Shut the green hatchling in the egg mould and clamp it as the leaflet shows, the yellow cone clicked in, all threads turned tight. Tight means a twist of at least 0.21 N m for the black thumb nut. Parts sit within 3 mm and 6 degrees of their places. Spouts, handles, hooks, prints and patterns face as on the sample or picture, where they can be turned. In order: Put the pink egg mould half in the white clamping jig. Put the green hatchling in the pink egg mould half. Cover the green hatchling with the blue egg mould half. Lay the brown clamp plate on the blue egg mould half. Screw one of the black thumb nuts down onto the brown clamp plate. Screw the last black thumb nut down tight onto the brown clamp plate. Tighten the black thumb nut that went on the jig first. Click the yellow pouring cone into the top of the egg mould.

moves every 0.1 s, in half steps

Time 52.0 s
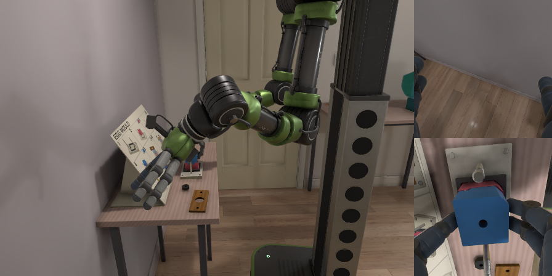C521 R477624527502600501600498501049t500466645i512533646m488533646e576565555 L465572368436561453465530588126t500575645i512426647m488426647e561564438

Rt500498500i500503500m500503500
Rt500498500i500504500m500504500
Rt500493500i500507500m500507500
Rt500492500
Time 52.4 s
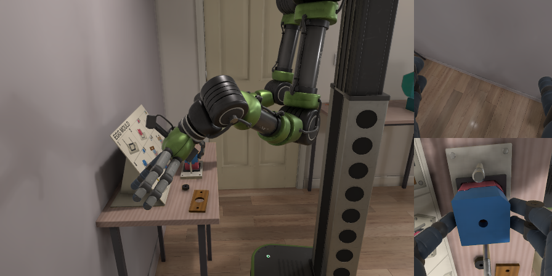C521 R477624527502600501600498501058t500462645i512537646m488537646e576565555 L465572368436561453465530588126t500575645i512426647m488426647e561564438

Rt500495500
R503496501 L503500505t500494500i500506500m500506500
R503484501 L504504514502502499500t500488500i500512500m500512500
R503468501 L509514528502504496500t500488500i500512500m500512500
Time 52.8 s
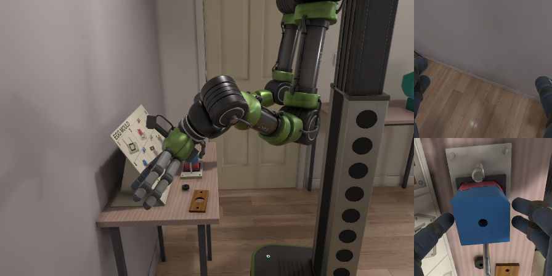C521 R477623526502600501600498501067t500457645i512541646m488541646e576565555 L465572369436561453465530588119t500569646i512433647m488433647e561564438

R503452501 L514526551506508494500t500489500i500511500m500511500
R506438501498506497500t500506500i500494500m500494500 L520540570508510490500t500489500i500511500m500511500
R516422502490524492500t500509500i500492500m500492500 L527554595511514488500t500489500i500511500m500511500
R527414501481546486500t500505500i500496500m500496500 L531566612512516485500t500489500i500511500m500511500
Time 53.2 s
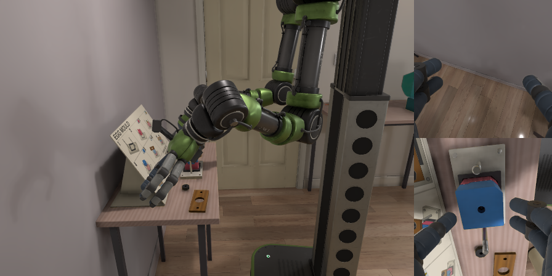C521 R478614526503600499600497498058t500462645i512537646m488537646e575565555 L468578378437566459470528591091t500554646i512447647m488447647e565565443

R543418503472568480500t500503500i500497500m500497500 L534572624513518484500t500489500i500511500m500511500
R550430503468582478500t500505500i500495500m500495500 L536576630515518483500t500489500i500511500m500511500
R551444505466592477500 L537576632516518480500t500496500i500504500m500504500
R551458505466596477500t500504500i500495500m500495500 L535576633514518478500
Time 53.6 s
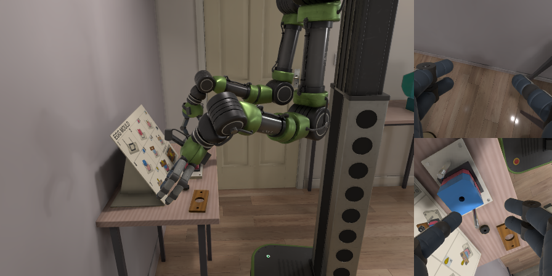C521 R485602526509598480590483460047t500468645i512532646m488532647e576565555 L473590399440575470482524595067t500543646i512459647m488459647e574566451

R549466508465598480500t500505499i500496499m500496499 L535576633515518476500t500496499i500503499m500503499
R547474510466600482500t500501500i500499500m500499500 L536576634514518471500t500483497i500513498m500513498
R544480512466600484500 L536576634517518467500t500497500i500503500m500503500
R541484511467600486500i500500501m500500501 L535574635517516460500
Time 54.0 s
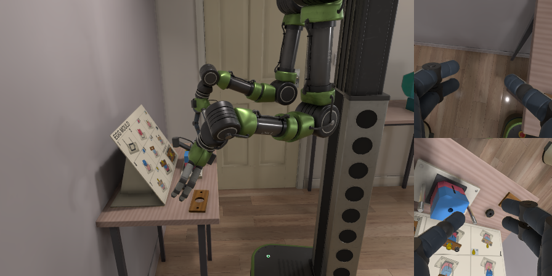C521 R492598527502591458554464424042t500470645i512529646m488530646e581565557 L478603420450585482494518598051t500533644i512466646m488466646e581565455

R538488513468600488500 L532574635518514455500
R536492514471600488500m500499500 L531572633516514448500
R534494516472602490500 L528572625516512444500
R531496518472602490500 L525568613516510444500
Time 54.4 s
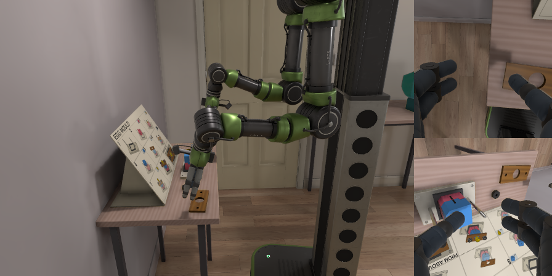C521 R497596529480583448505448415042t500470645i512529647m488529647e590566560 L483615442474596493505509599060t500539646i512462647m488462647e580566452

R530496521472602490500 L522564591512506449500
R529498522473602492500 L517556568510504460500
R527500523475602491500 L510546541507502474500
R525500524475602491500 L506536520
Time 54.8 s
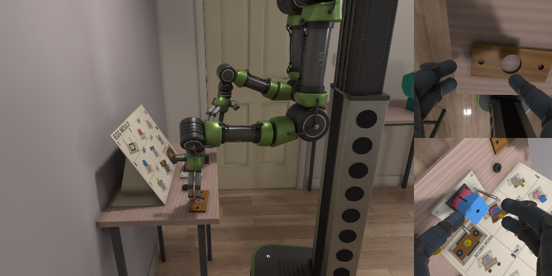C521 R501596532455577454458437435042t500470645i512529647m488529647e600565562 L486625455498600499509501600060t500539646i512462647m488462647e571566450

R523498528473602489500 L504522507
R522498529472602487500
R519500533471602486500
R519500536470602484500
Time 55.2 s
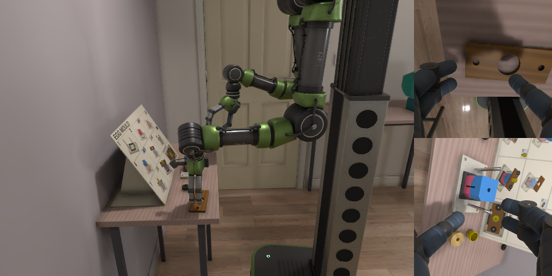C521 R504595537439575473428434478042t500470645i512529647m488529647e607564563 L487628456500600500509500600060t500539646i512462647m488462647e570566450

R519500540467600483500
R519498543463598481500
R519498547458594480500
R519496550452590482500
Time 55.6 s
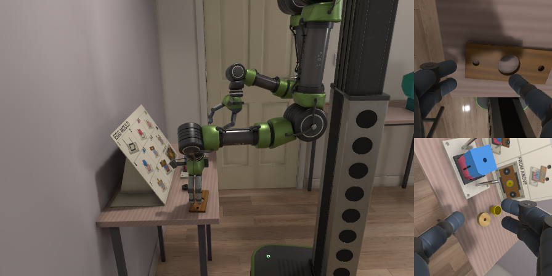C521 R506595544438578492425443532042t500470645i512529647m488529647e611563562 L487628456500600500509500600060t500539646i512462647m488462647e570566450

R517496551450580483500
R515496548452566489500
R512496540461548492500
R510498529471532496500
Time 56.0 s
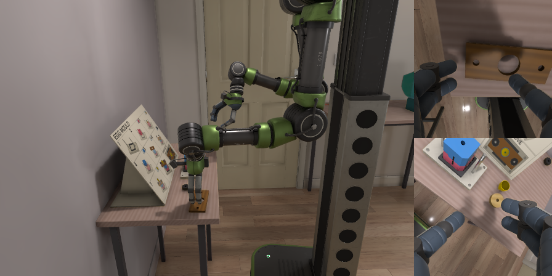C521 R509595552442581495442462572042t500470645i512529647m488529647e614562556 L487628456500600500509500600060t500539646i512462647m488462647e570566450

R506498516482518498500
hold
hold
hold
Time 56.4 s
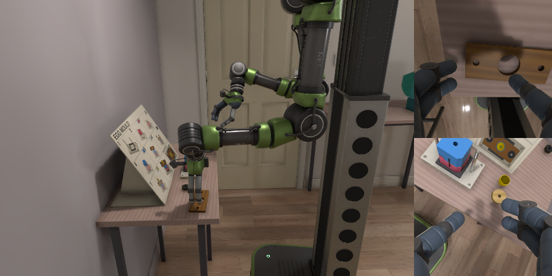C521 R509595554443582493447469579042t500470645i512529647m488529647e614562554 L487628456500600500509500600060t500539646i512462647m488462647e570566450

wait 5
L502508499
L502518496
L502530496
L501536497
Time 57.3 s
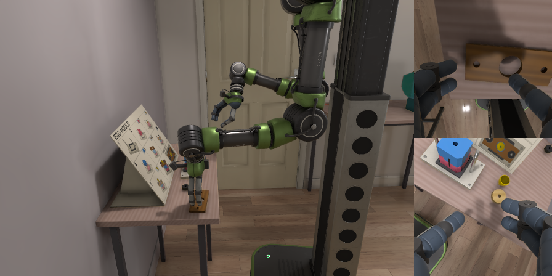C521 R509595554443582493447469579042t500470645i512529647m488529647e614562554 L487631455500600500509500600060t500539646i512462647m488462647e570566450

L502536499
L502532499
L502528499
L503522501t500496500i500504500m500504500
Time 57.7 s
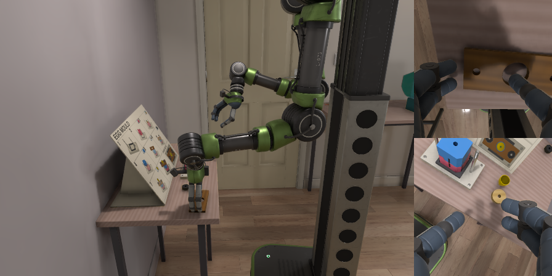C521 R509595554443582493447469579042t500470645i512529647m488529647e614562554 L486636455500600500509500600060t500539646i512462647m488462647e569566450

L503514501t500495500i500505500m500505500
L503508501500498500500t500495500i500505500m500505500
Lt500495500i500505500m500505500
Lt500495500i500505500m500505500
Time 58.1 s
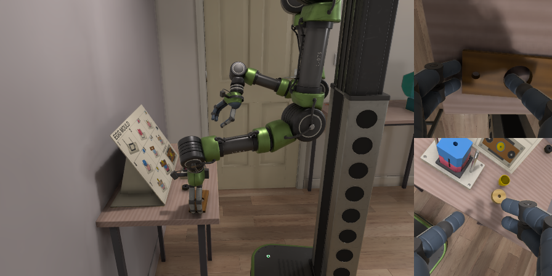C521 R509595554443582493447469579042t500470645i512529647m488529647e614562554 L487638455500600500509500600050t500534646i512467647m488467647e569566450

L502496499t500494500i500505500m500505500
Lt500499500i500501500m500501500
L503494501498502501500t500493498i500505499m500505499
L503494501t500494498i500504499m500504499
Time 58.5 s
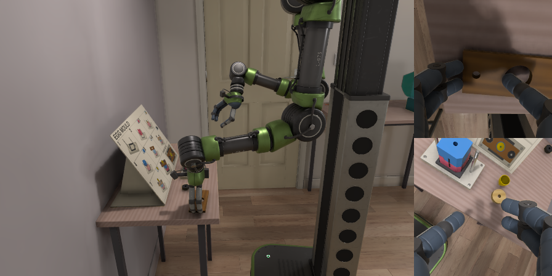C521 R509595554443582493447469579042t500470645i512529647m488529647e614562554 L487638455500600500509500600044t500530646i512470647m488470647e569566450

Lt500494499i500505499m500505499
L503498501500500500500t500496499i500504499m500504499
Lt500496500i500504500m500504500
Lt500495499i500504499m500505499
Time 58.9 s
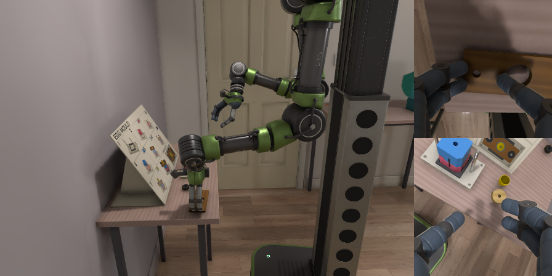C521 R509595554443582493447469579042t500470645i512529647m488529647e614562554 L487637455500600500509500600032t500524644i512475646m488475646e569566450

Lt500495499i500505499
Lt500494498m500505499
L502492499t500493498i500506499m500506499
L502480499t500492498i500507499
L499458503t500491498m500507499
L500434507i500508498m500508498
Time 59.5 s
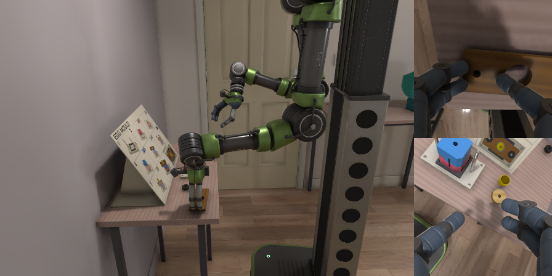C521 R509595554443582493447469579042t500470645i512529647m488529647e614562554 L487635455500600500509500600032t500524644i512475646m488475646e570566450

L498410523503498501500t500490497i500509498m500509498
L495390544
L490380572506496501500t500488496i500510497m500510497
L486382598506496501500
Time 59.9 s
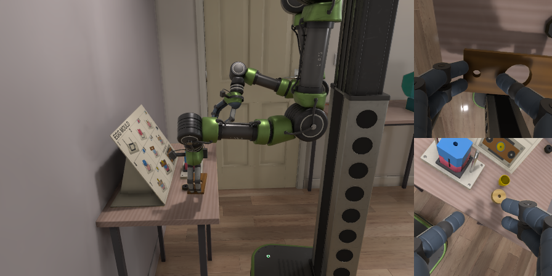C521 R509595554443582493447469579042t500470645i512529647m488529647e614562554 L486619461499600501508499600032t500524645i512475646m488475646e570566450

L483394619507494500500t500486495i500511496m500511496
L481410638
L481430649504494499500t500485494i500513496m500513496
L481448656500496500500t500484494
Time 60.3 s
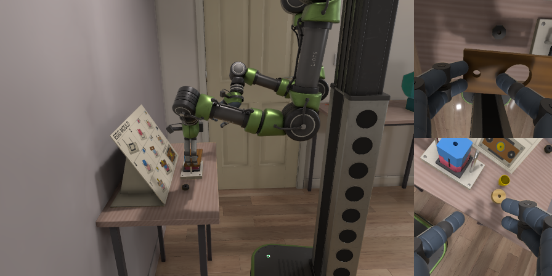C521 R509595554443582493447469579042t500470645i512529647m488529647e614562554 L482604481499600503505497600032t500524644i512475646m488475646e566566451

L484470660499496498500
L484490657497496499500t500482494i500515496m500515496
L485510640496496501500
L489528613496496501500t500481493i500516495m500516495
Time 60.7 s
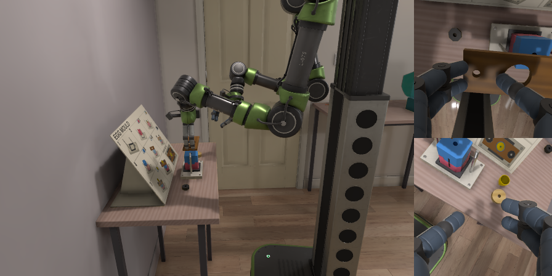C521 R509595554443582493447469579042t500470645i512529647m488529647e615562554 L479601506500600501503499600032t500524644i512475646m488475646e557564457

L494538578496498501500t500480492i500517494m500517494
L497540543
L499532517t500478491i500518494m500518494
L501520504
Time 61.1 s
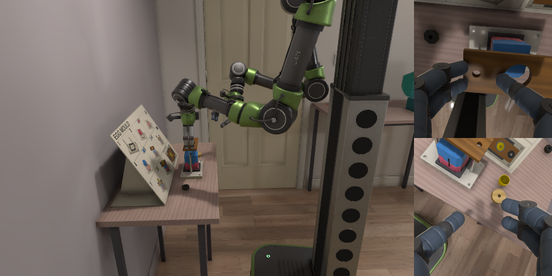C521 R509595554443582493447469579042t500470645i512529647m488529647e615562554 L478607516500600498502502600032t500524644i512475646m488475646e554563460

hold
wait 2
L502500499
hold
L502504499500498500500
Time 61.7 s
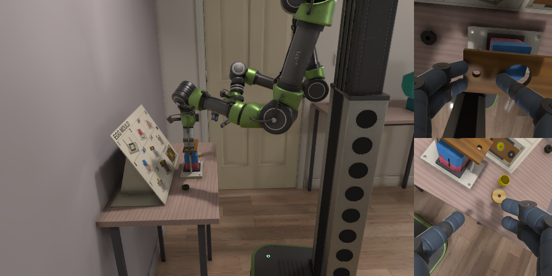C521 R509595554443582493447469579042t500470645i512529647m488529647e615562554 L478608516500600499502501600032t500524644i512475646m488475646e554563460

L502506499498498501500
L502510499
L502510499
L502514499
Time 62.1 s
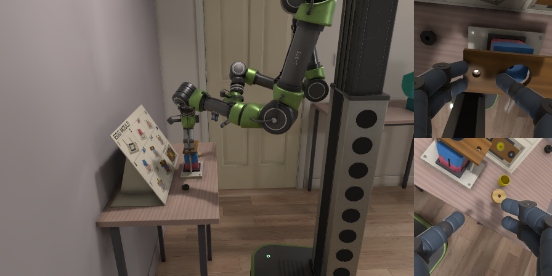C521 R509595554443582493447469579042t500470645i512529647m488529647e615562554 L478610516499600498501502600032t500524644i512475646m488475646e554563460

L502518499
L502522499
L502524499
L502522499
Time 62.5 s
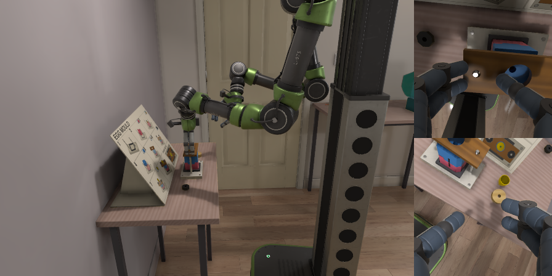C521 R509595554443582493447469579042t500470645i512529647m488529647e615562554 L478613516500600498501502600032t500524644i512475646m488475646e554563460

L502520499
L503514498
hold
L502502499
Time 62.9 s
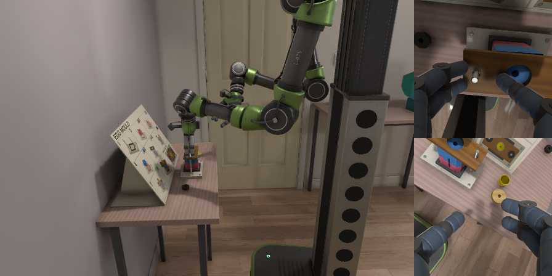C521 R509595554443582493447469579042t500470645i512529647m488529647e615562554 L478616516499600498501502600032t500524644i512475646m488475646e554564460

hold
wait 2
L502498499500498500500t500485495i500513496m500513496
Lt500498499i500502499m500502499
Lt500508501i500495500m500495500
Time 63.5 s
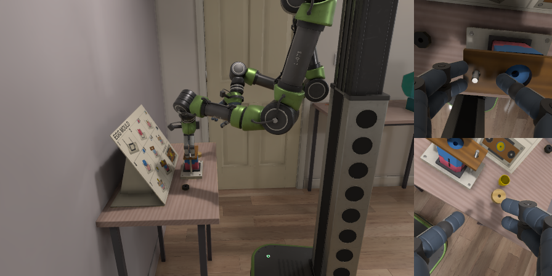C521 R509595554443582493447469579042t500470645i512529647m488529647e615562554 L478616516500600498500502600032t500524644i512475646m488475646e554564460

Lt500509501i500493500m500493500
Lt500509501
Lt500504500i500497500m500497500
Lt500501500
L502492499
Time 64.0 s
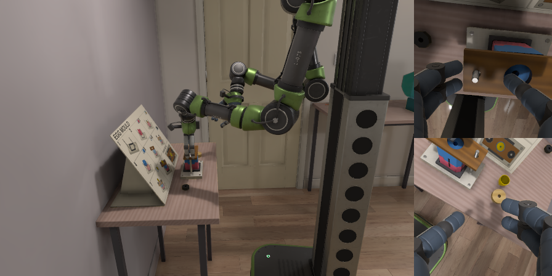C521 R509595554443582493447469579042t500470645i512529647m488529647e615562554 L478616516500600498500502600047t500533645i512469646m488469646e555564460

L503480501
R500500493 L502464499
R495500482497500499500 L502452499
R487502458492502498500 L499446488506492506500
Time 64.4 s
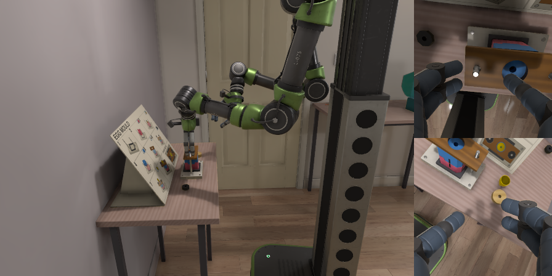C521 R509595553443582493447469579042t500470645i512529647m488529647e615562555 L478612516499600498500502600047t500533645i512469646m488469646e554564460

R477504433486502497500 L497446471515480512500t500493499i500505499m500505499
R466508405482504495500 L493448442527462518500t500497500i500503500m500503500
R455512381480506492500 L489450414538444528500t500494499i500505500m500505500
R446518361479510490500 L484450388541428533500t500486496i500512498m500511498
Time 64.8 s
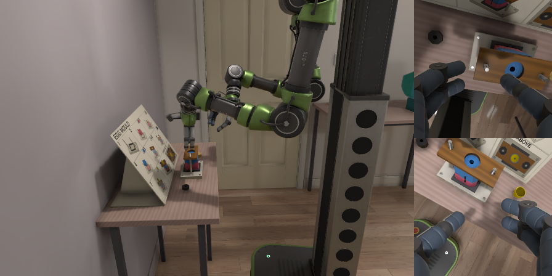C521 R504596540445582488448477582042t500470645i512529647m488529647e610563559 L476603510490599509484489598039t500528645i512472646m488472646e563565454

R439524351480514484500 L480450369540418536500t500497500i500502500m500502500
R433530348484520479500 L477448357535412534500t500505502i500497501m500497501
R428534351487526473500 L474446349531408532500
R423544355493534464500 L473446347528406527500
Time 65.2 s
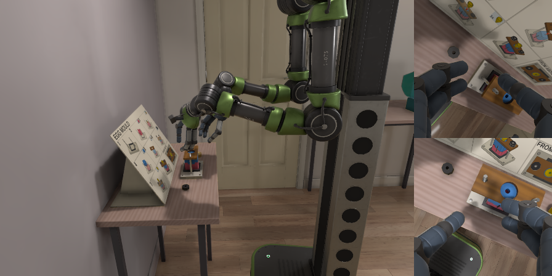C521 R494601516452587486455490589042t500470645i512529647m488529647e595566561 L472595488466592519447464577037t500527645i512474646m488474646e584565448

R417554361498542453500 L473446347526406521500
R415566372501548444500 L475450358524412515500
R414580389506552436500 L477456376522422512500
R425590413505548439500 L481466400518436509500
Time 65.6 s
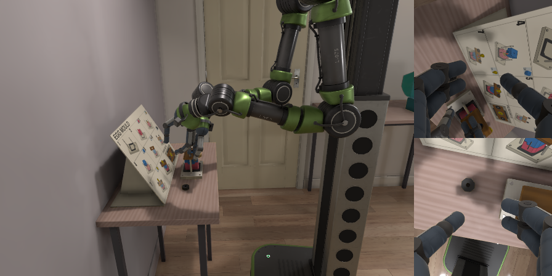C521 R481612496476597495477499597042t500470645i512529647m488529647e569563550 L468587465450586511422450538039t500529646i512473647m488473647e594563450

R442594442506538451500 L485474426514452507500
R463586467504526466500 L492482452509468506500
R484570487502516482500 L498488475505482504500
R495548496
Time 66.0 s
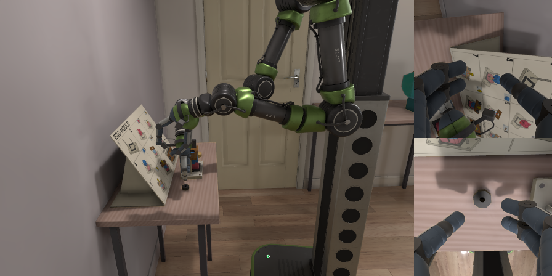C521 R473626487499600500494499600042t500470645i512529647m488529647e550556541 L465584455445583505418445516039t500529646i512473647m488473647e595563451

R501526502
hold
hold
hold
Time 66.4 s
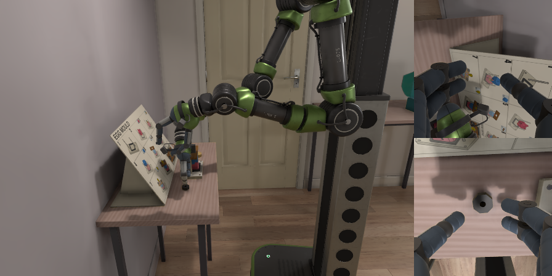C521 R473630487500600500496500600042t500470645i512529647m488529647e549555541 L465583455445583505418445515039t500529646i512473647m488473647e595563451

hold
R501510502
R501522502500498500500
R500534500
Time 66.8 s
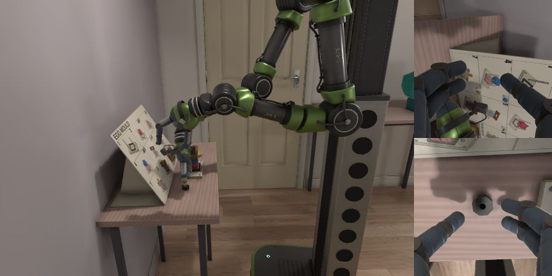C521 R473632488500600500495500600042t500470645i512529647m488529647e549555541 L465583455445583505418445515039t500529646i512473647m488473647e595563451

R500540500
R503538501
R503530501t500504500i500495500m500496500
R503518501i500494500m500495500
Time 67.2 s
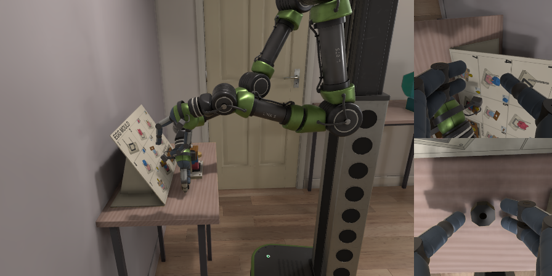C521 R473638487500600500495500600038t500472645i512527647m488527647e546553539 L465583455445583505418445515039t500529646i512473647m488473647e595563451

Rt500504500i500494500m500495500
Rt500504500i500494500m500495500
Rt500504500i500494500m500495500
Rt500504500i500494500m500495500
